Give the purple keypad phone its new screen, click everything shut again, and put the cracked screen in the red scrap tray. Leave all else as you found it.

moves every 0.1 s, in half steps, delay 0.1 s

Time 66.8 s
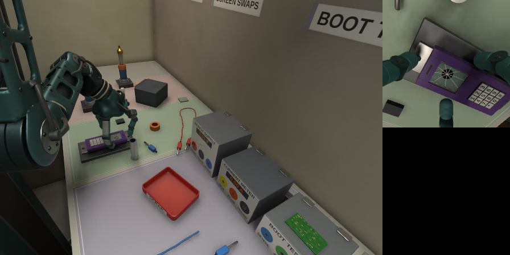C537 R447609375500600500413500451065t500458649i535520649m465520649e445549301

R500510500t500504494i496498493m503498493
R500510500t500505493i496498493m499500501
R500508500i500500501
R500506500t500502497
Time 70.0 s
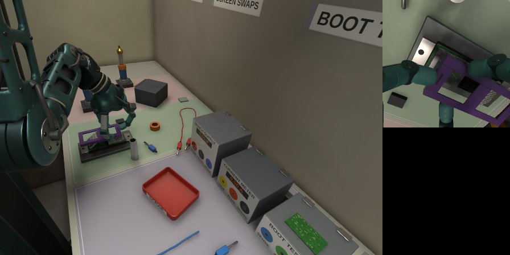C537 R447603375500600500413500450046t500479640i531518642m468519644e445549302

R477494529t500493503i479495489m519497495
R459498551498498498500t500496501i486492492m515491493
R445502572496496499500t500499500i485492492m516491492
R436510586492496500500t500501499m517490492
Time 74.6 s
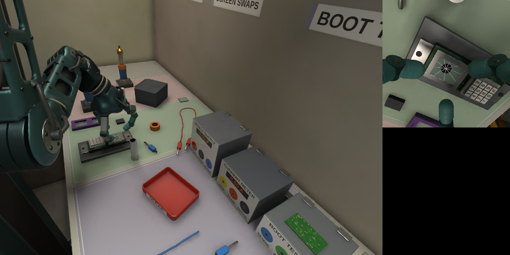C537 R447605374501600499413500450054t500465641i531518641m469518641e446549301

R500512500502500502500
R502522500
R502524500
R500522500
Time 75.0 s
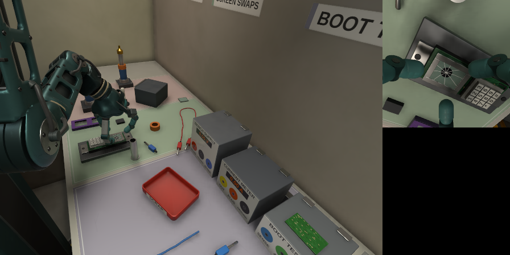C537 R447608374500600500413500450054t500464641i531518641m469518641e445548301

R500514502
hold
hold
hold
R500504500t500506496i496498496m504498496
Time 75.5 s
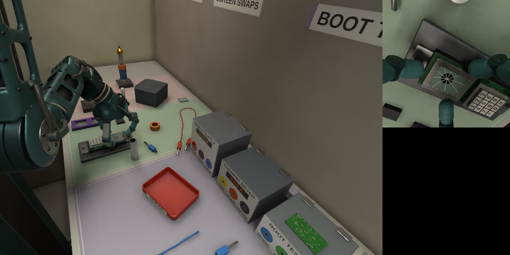C537 R447610375500600500413500450054t500464641i531518641m469518641e445549301

R500508500
Rt500504497i496498497m504498497
Ri497498499m499500501
R500502498i501501500m499501501
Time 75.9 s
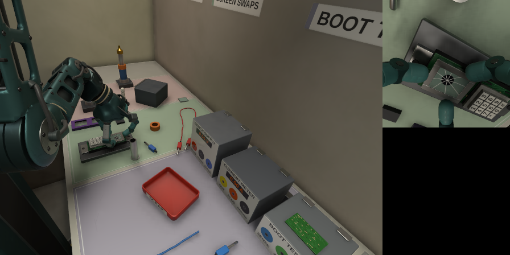C537 R447611375500600501413500450046t500470637i527516637m472516638e445549301

Rt500501500
Rt500502500
Rt500502500
Rt500504498i496498498m504497498
Rt500504498i495497498m505497498
Rm505497498
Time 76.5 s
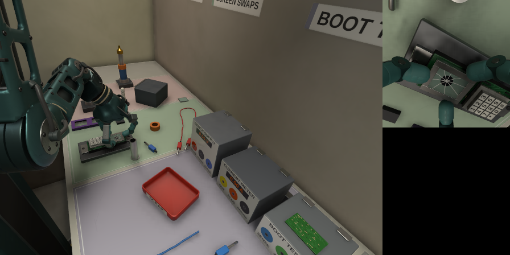C537 R447611375500600501413500450045t500472636i527516637m471516638e445549301

Rt500505498i495497497m506497496
Ri494497497m507496496
R500498500t500506498i494496496m508496496
R500496500i493496496m508495496
R500494500t500507497i492495495m509495495
R500492498
R500490498t500507496i490495495m511494495
Rt500508495i490494494m512493494
R498490498
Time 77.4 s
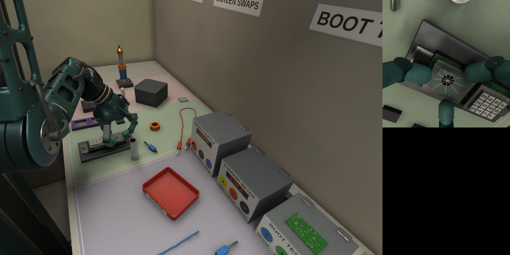C537 R448610375500600500413500450043t500474636i527516637m471516638e445548301

R498492500i488493493m514492493
R500492502t500503499i487493492m515492492
R500492502t500503499i486493491m516492491
R500488500i485492491m517491491
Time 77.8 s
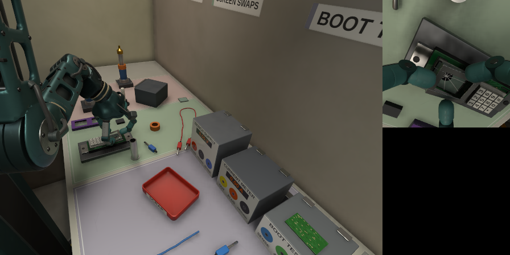C537 R447609375500600501413500450040t500479634i527516636m471517638e445548301

R500484498t500504498i484492490m517491490
R500480498i483492490m518491489
R500480500i483492490m519491489
R500484500i484493490m518491489
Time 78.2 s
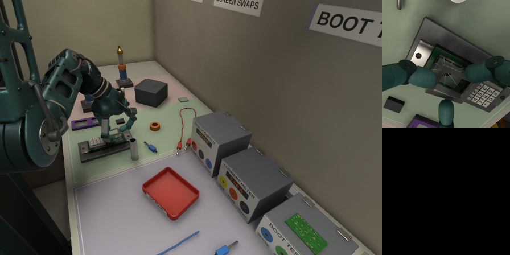C537 R447605374500600501413500450040t500479634i527516636m471517638e445548301

R500490500t500504499i484493491m518492490
R500496500i484493491m518492490
Ri483493491m518492490
Rt500503498i484494491m517493491
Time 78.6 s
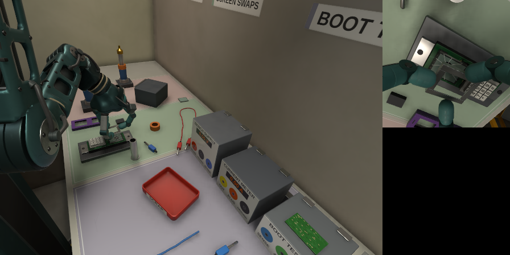C537 R447603374500600500413500450040t500479635i527516636m471517638e445548301

Ri485495491m517494491
R501500504t500502499i486496492m515495492
R507498515t500501500i487497493m514496493
R512498530500502500500t500499500i488497494m513497493
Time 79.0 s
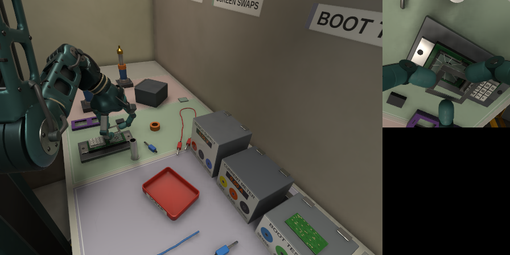C537 R447603375500600500413500450040t500479635i527516636m471517638e445549301

R521502555502502502500t500499501i489498495m512497494
R531508575504502501500t500501499i492495496m510494495
R539516590504504501500m509495495
R539522594505504503500
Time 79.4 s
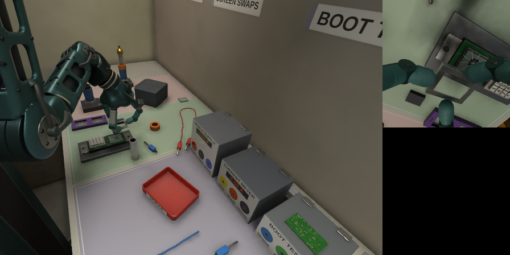C537 R453604387499600502413500451041t500478635i527516636m471517638e439552314

R537528591505504503500t500500499i493496496
R534532579504502501500m509495496
R523536553504502499500
R511538526
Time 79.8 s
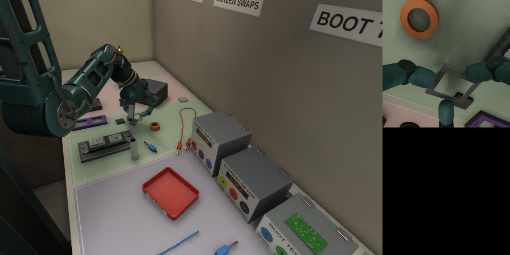C537 R460611405497600504412499453041t500478634i527516636m471516638e439554329

R502532508i493496497
R500522502m508495496
R500512500
hold
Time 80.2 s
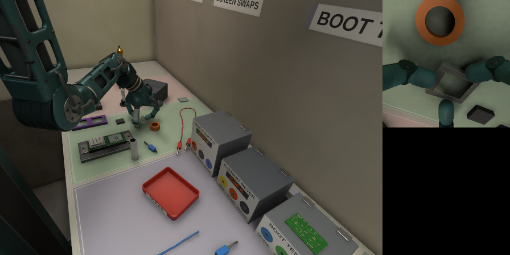C537 R461616407497600505411500454041t500478634i527516636m471516638e439554331

hold
hold
Rt500499501i494496497m507496497
R500498500t500494503i497498500m504498499
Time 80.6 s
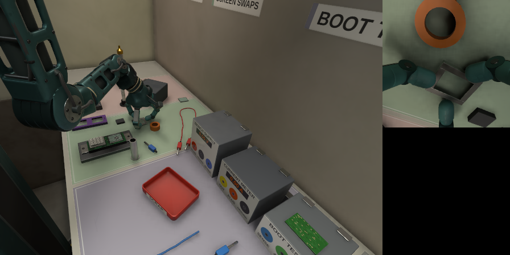C537 R461617407497600505411500454041t500478634i527516636m471516638e439554331

R500494500t500490504i501501502m500500501
R500490500t500490503i503502503m499501502
R500486500i503502503m498501502
R500482500
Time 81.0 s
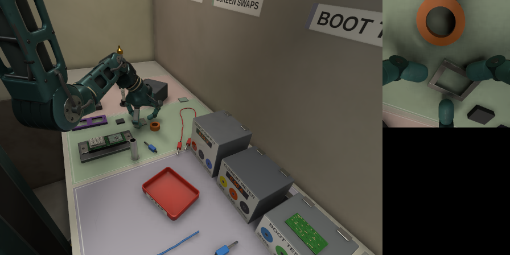C537 R461615407498600505411500454050t500467638i529517639m471517639e439554330

R500486500i501500500
hold
Rt500499501
Rt500499502
R498500498t500502499i497498497m502499497
R493494487t500502499i497498499m502499499
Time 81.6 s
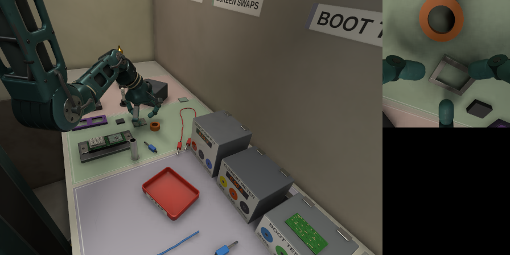C537 R461613407498600505411500454052t500466639i530517639m470517640e439554330

R488486472t500504498i495497498m505497498
R482478451498498500500t500500499i500500499m501500500
R474472430496496499500t500501500i498499498m502499498
R467470415496496499500t500500499i501501499m499500498
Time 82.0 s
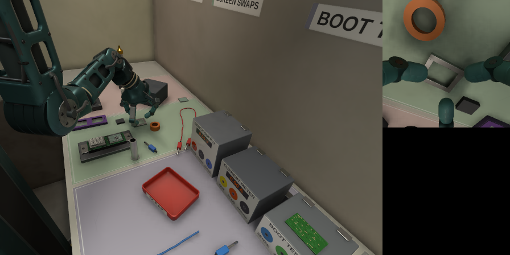C537 R458610400498600505412500453045t500469637i526515637m473515638e439554321

R463472409495496497500t500500499m499500499
R466480413493496497500
R468490423
R476500444
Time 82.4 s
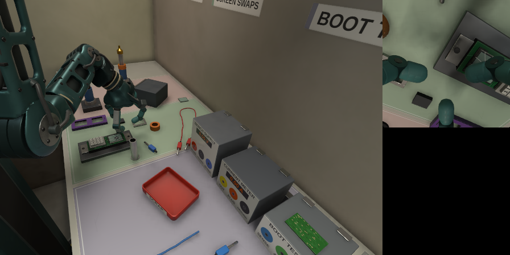C537 R451605381500600501413500451046t500469636i527516636m473516636e442550305

R487508466498500500500
R495508485
hold
hold
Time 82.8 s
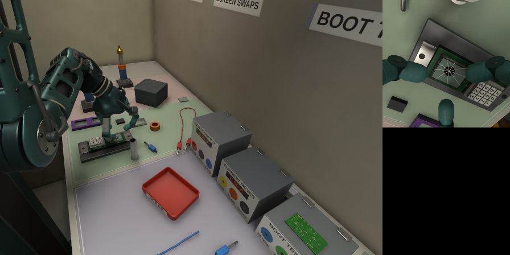C537 R448606375500600500413500451046t500469636i527516636m473516636e445549301

hold
R498510500498498500500
R498520498
R500524500500498500500
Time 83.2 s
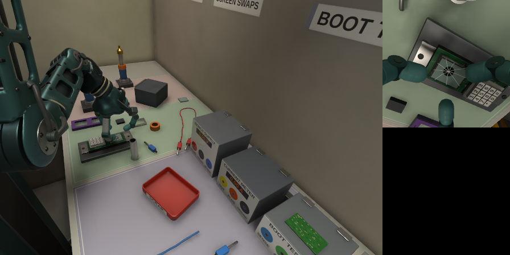C537 R448607375500600499413499450046t500469636i527516636m473516636e445549301

R500522500
R500514500
hold
hold
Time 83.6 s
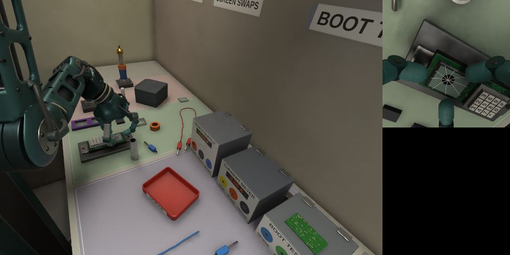C537 R448611375500600500414499449046t500469636i527516636m473516636e445549301

hold
Rt500504500i496498500m504498500
R500502500
Rt500504500i496498500m504498500
Ri499499499m502499499
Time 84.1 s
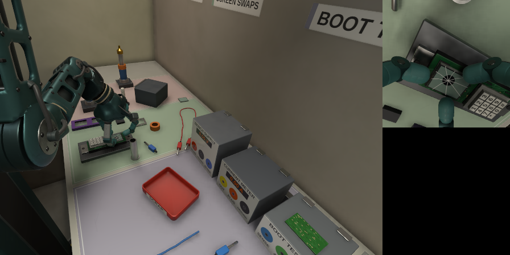C537 R448611375500600500414500450039t500472636i524514636m476514636e445549301

Rt500503499i496498498m504498498
Rt500499500i499500500m501500500
Rt500501499i497498499m503498499
Rt500500501i501500501m499500501
Rt500502500i499499500m502499500
Rt500500501i501501501m499501501
R500496500
R500490500
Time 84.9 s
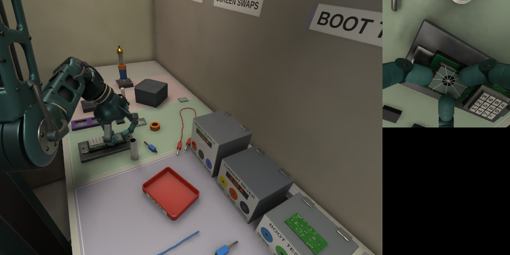C537 R448611375500600500414500450032t500475636i521512635m479512636e445549301

R500482500
R500474500
R500472500
R500474500
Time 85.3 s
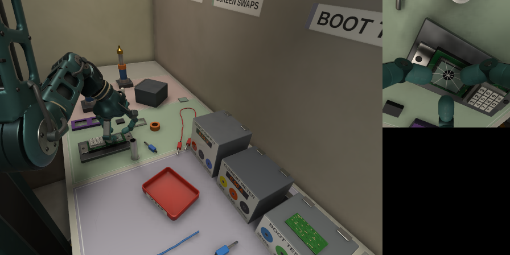C537 R448608375500600500414500450034t500474637i522513636m478513636e445549301

R500482500
R500490500
hold
hold
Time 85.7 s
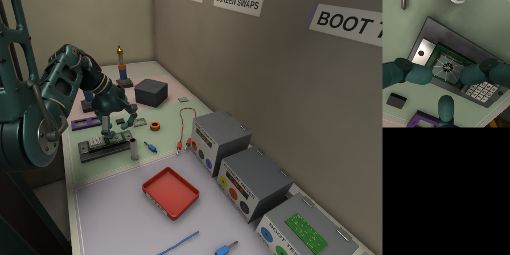C537 R448604375500600500414500450034t500474637i522513636m478513636e445549301

hold
R500510502t500495500i505503501m495503501
R500518502500502498500t500494500m495503501
R500514502m496503500
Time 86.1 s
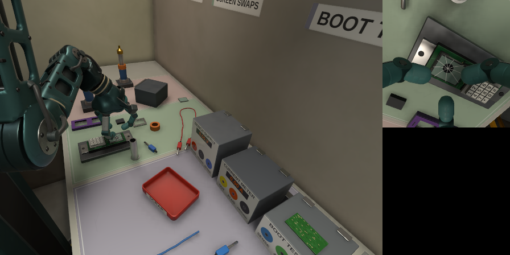C537 R448605375500600500414500450039t500471637i524514636m476514637e445549301

Ri502501500
hold
hold
R500510498500498502500
R500522498502498502500
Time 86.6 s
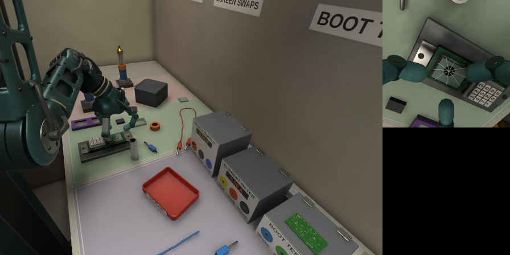C537 R448607375500600500414500450046t500468637i527516637m473516637e445549301

R500526498
R500522498
R500512500
R500504500
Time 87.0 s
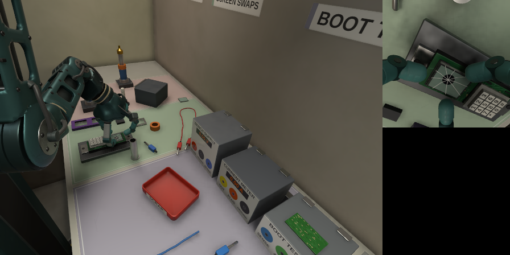C537 R448611375500600501414500449046t500468637i527516637m473516637e445549301

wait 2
Rt500504500i496497500m504497500
R500502500
Rt500504500
Rt500501499i499499499m501499499
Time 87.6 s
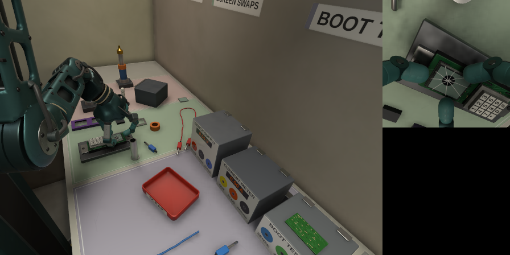C537 R448611375500600501414500450040t500471637i524514637m476514637e445549301

Rt500503498i496498497m504498497
Rt500503498i495497497m505497497
hold
hold
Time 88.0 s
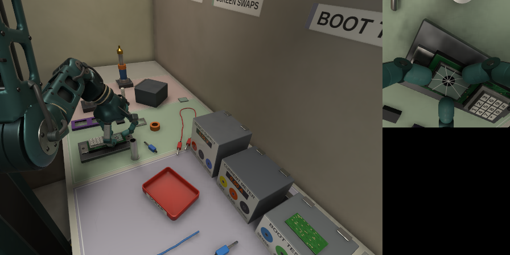C537 R448611375500600501414500450038t500475635i524514636m476514636e445549301

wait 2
R500496500
R500490500
R500482500
R500474500
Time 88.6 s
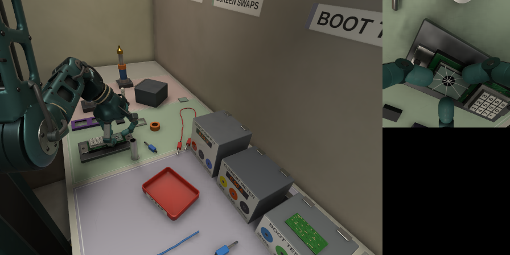C537 R448610375500600501414500450037t500475634i524514636m476514636e445549301

R500472500
R500474498
R500482500
R500490500
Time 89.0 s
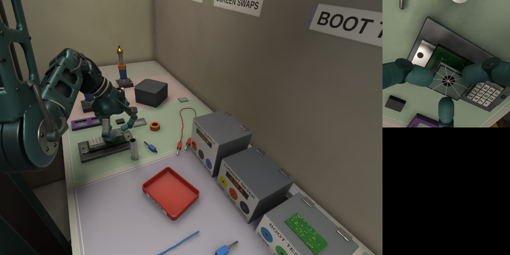C537 R448605375500600501414500450037t500475634i524514636m476514636e445548301

hold
hold
hold
R512498508
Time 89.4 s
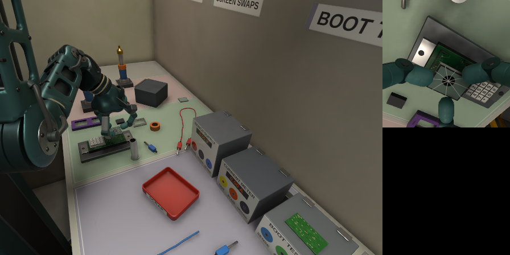C537 R448604375500600501414500450037t500475634i524514636m476514636e445548301

R526494519502500500500
R545494532509500496500
R560496543515500493500
R571502551518500490500
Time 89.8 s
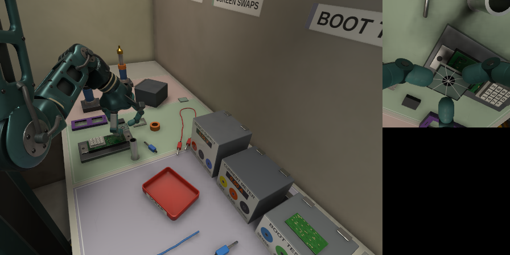C537 R454603379501600505414503449037t500475634i524514636m476514636e441549302

R579506558520500490500
R584510561515502491500
R584514561503502495500
R584520563490500502500
